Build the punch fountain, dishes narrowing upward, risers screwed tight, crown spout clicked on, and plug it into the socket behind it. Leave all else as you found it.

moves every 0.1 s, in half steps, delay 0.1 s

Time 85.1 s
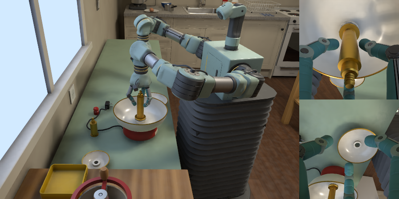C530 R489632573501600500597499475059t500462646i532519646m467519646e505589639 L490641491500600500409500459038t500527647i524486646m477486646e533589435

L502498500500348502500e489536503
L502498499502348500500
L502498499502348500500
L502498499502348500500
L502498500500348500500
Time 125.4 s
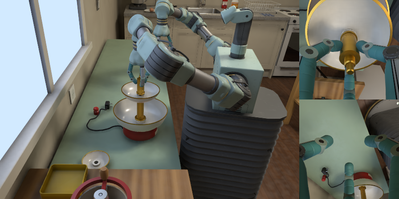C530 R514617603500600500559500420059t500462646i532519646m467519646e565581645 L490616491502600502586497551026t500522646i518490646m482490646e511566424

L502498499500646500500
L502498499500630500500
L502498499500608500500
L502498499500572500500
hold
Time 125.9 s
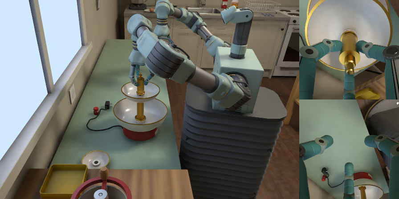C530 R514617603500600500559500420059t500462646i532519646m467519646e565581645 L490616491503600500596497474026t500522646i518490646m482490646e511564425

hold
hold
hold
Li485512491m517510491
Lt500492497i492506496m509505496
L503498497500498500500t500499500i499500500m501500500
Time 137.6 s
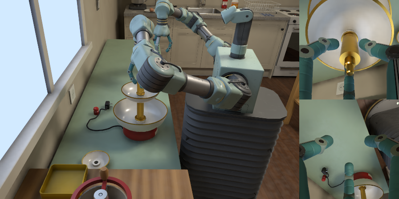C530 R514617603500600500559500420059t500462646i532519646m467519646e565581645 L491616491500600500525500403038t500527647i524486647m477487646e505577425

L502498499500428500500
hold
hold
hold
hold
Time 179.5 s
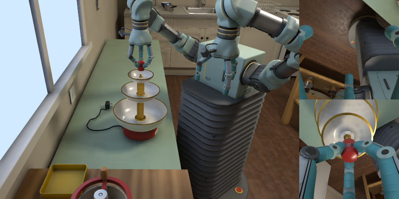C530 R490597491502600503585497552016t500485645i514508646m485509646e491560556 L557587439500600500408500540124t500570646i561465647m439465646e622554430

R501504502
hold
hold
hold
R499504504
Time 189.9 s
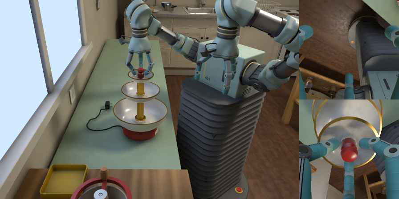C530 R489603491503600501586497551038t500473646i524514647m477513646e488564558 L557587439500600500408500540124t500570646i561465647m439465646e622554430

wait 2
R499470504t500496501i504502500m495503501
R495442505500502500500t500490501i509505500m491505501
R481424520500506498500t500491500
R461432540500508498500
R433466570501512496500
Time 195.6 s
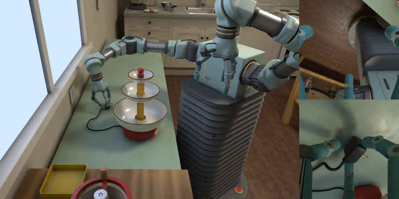C530 R439674541519598501598481506042t500476646i528516647m473515647e470608597 L557587440500600500408500540124t500570646i561465647m439465646e622554430

Rt500504500
Rt500504500
Rt500504500
Rt500504500
Rt500504500
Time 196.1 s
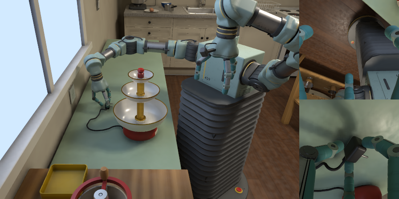C530 R439674541519598501598481506038t500482646i528516647m473515647e470608597 L557587440500600500408500540124t500570646i561465647m439465646e622554430

Rt500504500
Rt500504500
Rt500504500
Rt500505500
Rt500505500
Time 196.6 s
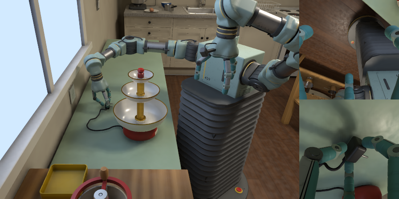C530 R439675541519598501598481506034t500489647i528516647m473515647e470608597 L557587440500600500408500540124t500570646i561465647m439465646e622554430

Rt500505500
Rt500505500
Rt500501499i497498499m503498499
Rt500504497i492495497m509495497
Rt500508494i486491494m515491494
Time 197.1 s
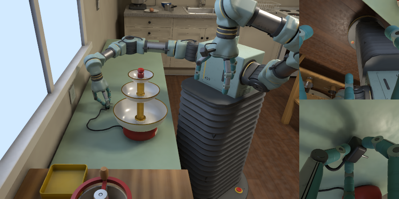C530 R439675541519598501598481506030t500493646i527516647m474515647e470608597 L557587440500600500408500540124t500570646i561465647m439465646e622554430

Rt500511493i483490493m517491493
Rt500510494i483492494
Rt500509495
hold
hold
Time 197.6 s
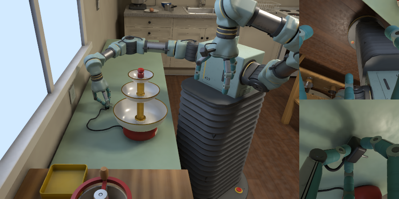C530 R439675541519598501598481506026t500495645i526514646m475513646e470608597 L557587440500600500408500540124t500570646i561465647m439465646e622554430

R501480502498508501500
R501462502496518501500
R501452502487540501500
R503454505481564501500
R500460506475586500500
R496464509470598495500
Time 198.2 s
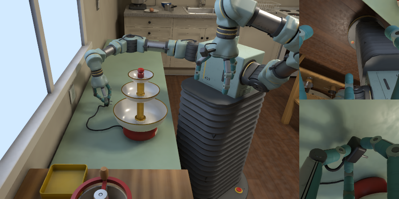C530 R439668541517598490597481484026t500495645i526514646m475513646e471608606 L557587440500600500408500540124t500570646i561465647m439465646e622554430

R489470510468602488500
R483474510466602481500
R481478510463600474500
R479482511462598470500
R477486511459596465500
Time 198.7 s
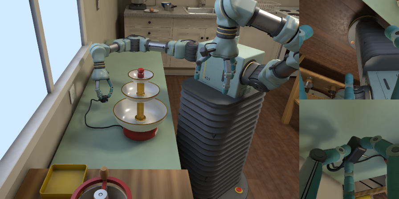C530 R436664542510592462569466436026t500495645i526514646m475514646e475613619 L557587440500600500408500540124t500570646i561465647m439465646e622554430

R477490511459594459500t500508496m516491493
R477492511456590454500
R477494511456586447500
R475494510453580443500i483494494
R475496508452576438500
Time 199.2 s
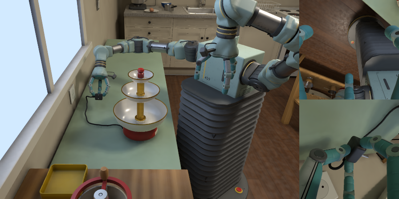C530 R431662543500575434506434425026t500495645i526513646m475513646e481619631 L557587440500600500408500540124t500570646i561465647m439465646e622554430

R475496508448572435500
R475498508447566431500
R473498508444560428500
R473500508443556426500
R471502507442550421500
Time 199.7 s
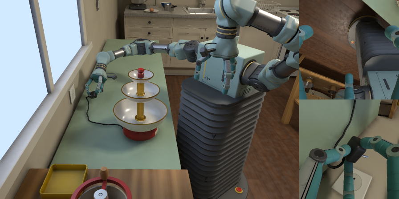C530 R425661544492549413443426464026t500495645i526514646m475513646e486624638 L557587440500600500408500540124t500570646i561465647m439465646e622554430

R472504505442544421500
R473504501443534424500
R475502500449526433500
R480500499458518446500
R486498499467514459500
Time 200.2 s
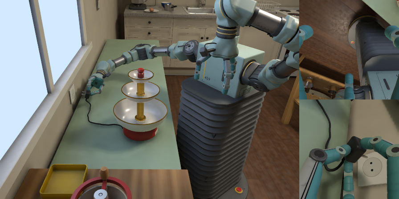C530 R419661545483520403407463509026t500495645i526515646m475513646e488633637 L557587440500600500408500540124t500570646i561465647m439465646e622554430

R488498499473510466500
R490498498476506471500
R488498499478506474500
R486498499481504477500
R490498498487504484500t500507496i484492494m517493493
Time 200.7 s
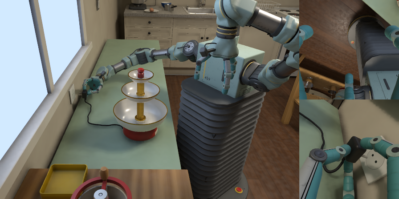C530 R415661544479504402402493521026t500495645i525515646m475513646e487640633 L557587440500600500408500540124t500570646i561465647m439465646e622554430

hold
hold
R504496499498500500500
hold
hold
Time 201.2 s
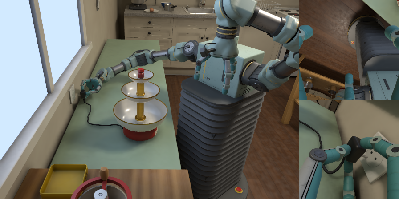C530 R414661544478500402402499522026t500495645i526514646m475513646e487641632 L557587440500600500408500540124t500570646i561465647m439465646e622554430

R502496500
hold
hold
R492496500501498504500
R480498497502496507500
R472498497502496507500m518494493
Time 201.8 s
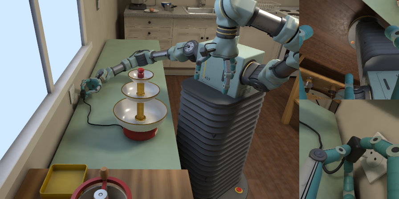C530 R412661544479500402402498521026t500495645i526514646m475513646e486641630 L557587440500600500408500540124t500570646i561465647m439465646e622554430

R470498497
R476496498501498502500
R480496499
R485496500
R488496499
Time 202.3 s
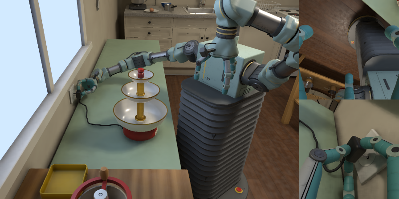C530 R407662544481501402402496519026t500495645i526514646m475513646e483642624 L557587440500600500408500540124t500570646i561465647m439465646e622554430

hold
R496496499
hold
hold
hold
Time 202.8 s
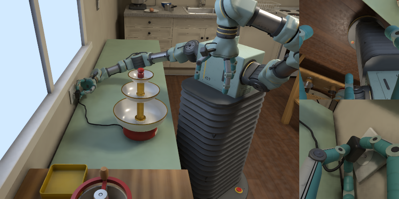C530 R406662544481501402402496519026t500494645i526513646m475512646e482642622 L557587440500600500408500540124t500570646i561465647m439465646e622554430

R500496498500502500500
R499494498500510500500
R499494496500518500500
R499496496500524500500
R497496495500526500500
R497496495500528500500
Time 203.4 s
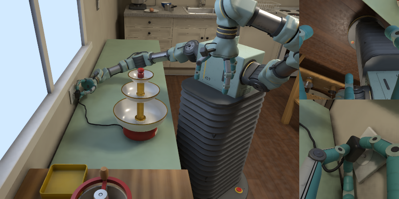C530 R406661543473500404404496527026t500493645i526513646m475512646e485642627 L557587440500600500408500540124t500570646i561465647m439465646e622554430

R493496496502526500500t500508497i483495494
R490496498502520500500
R484496498
R480496499
R475496500t500512493i484494494m516494493
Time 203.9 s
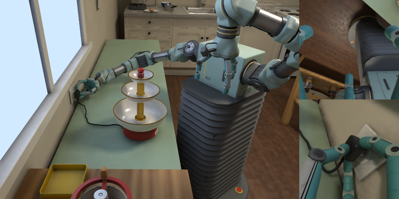C530 R406661543461501408408496539026t500492646i526512646m475511646e487643631 L558587440500600500408500540124t500570646i561465647m439465646e622554430

R471496499
R468496498
R472496497
R470496497
R468498496
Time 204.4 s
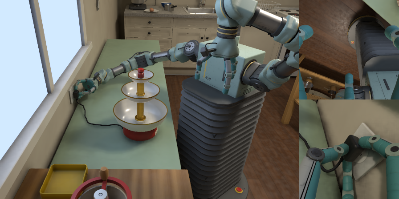C530 R403661543462501408408496538026t500491645i526511646m475510646e486643628 L558587440500600500408500540124t500570646i561465647m439465646e622554430

R464498495
R460498494
R460498494
R460498494
R456498493
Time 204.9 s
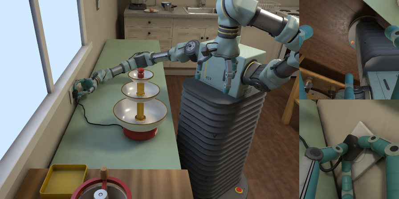C530 R402661543462501407407496538027t500489646i526509645m475508645e485643626 L558587440500600500408500540124t500570646i561465647m439465646e622554430

R494504499500500500500
R497504497
hold
hold
R491502496502504500500
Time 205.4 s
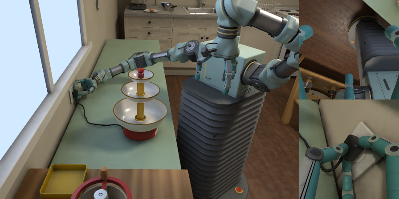C530 R402661543464500407407497536026t500491645i526510646m476509645e485643627 L557587440500600500408500540124t500570646i561465647m439465646e622554430

hold
hold
R494502499
R500502498
R504502499
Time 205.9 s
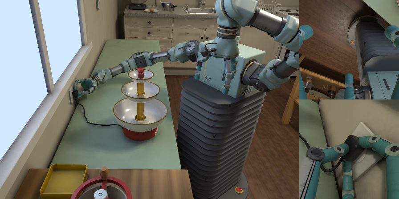C530 R402661543464501407407497536026t500492645i526511646m476510646e485643627 L557587440500600500408500540124t500570646i561465647m439465646e622554430

R507502498
R509502498
R511502499t500510495i483492493m516492493
hold
hold
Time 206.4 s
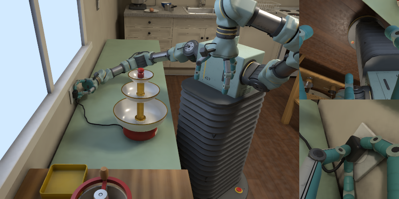C530 R403661543463501407407496537026t500495644i526514646m476513646e486643629 L557587440500600500408500540124t500570646i561465647m439465646e622554430

hold
Rt500497499i499499499m501500499
Rt500495500i505503500m496502500
Rt500495499m496502499
Rt500494500i504502499m496502499
Rt500498500i504502499m495503500
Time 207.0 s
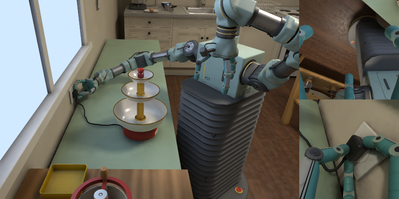C530 R404662543463501407407497537035t500490643i531517646m473514645e486643629 L557587440500600500408500540124t500570646i561465647m439465646e622554430

Ri504502499m494504501
Rt500500501i503502500
Rt500498502i501501501m497503501
Rt500497502
Rt500497502i499500501
Rm499501500
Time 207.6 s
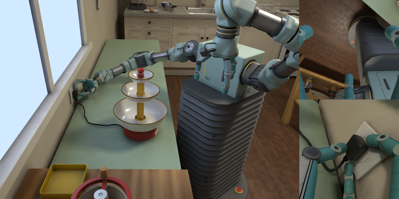C530 R404662543463501407407497537046t500485646i534519646m466519646e486643629 L557587440500600500408500540124t500570646i561465647m439465646e622554430

hold
hold
Rm499501500
Rm499502500
R503496503m498503501
hold
Rm498504501
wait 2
R512494509t500479500i497499500m505498499
R524492520500500502500t500472500i503502500m499501499
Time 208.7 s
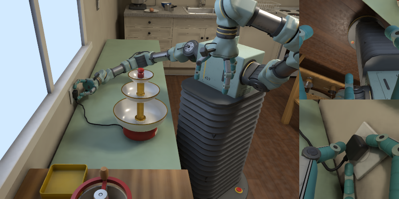C530 R404662543463501407407497537047t500485646i534519646m465520647e486643630 L557587440500600500408500540124t500570646i561465647m439465646e622554430

R541490533m498501500
R559488544m496502500
R577470555t500496500
R591450558m498501500
R594432553
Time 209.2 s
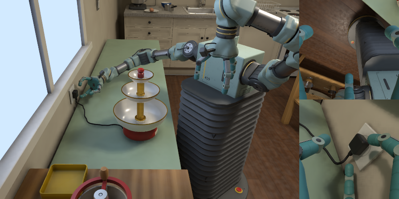C530 R413660551462501407407496538069t500457646i537521646m464521647e494637644 L557587440500600500408500540124t500570646i561465647m439465646e622554430

R590422543
R578428532
R564442524
R544462515
R525478508498500500500
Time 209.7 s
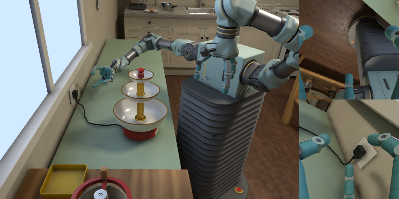C530 R428648559463501407407496537070t500457647i537521646m463522647e499617655 L557587440500600500408500540124t500570646i561465647m439465646e622554430

hold
hold
hold
R504496501
hold
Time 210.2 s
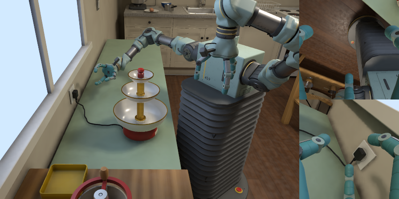C530 R431645560463501407407497537070t500457647i537521646m463522647e499610655 L557587440500600500408500540124t500570646i561465647m439465646e622554430

hold
hold
hold
hold
hold
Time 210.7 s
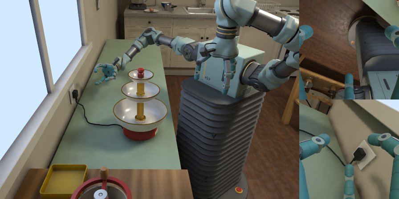C530 R431645560463501407407497537070t500457647i537521646m463522647e499610655 L557587440500600500408500540124t500570646i561465647m439465646e622554430

done
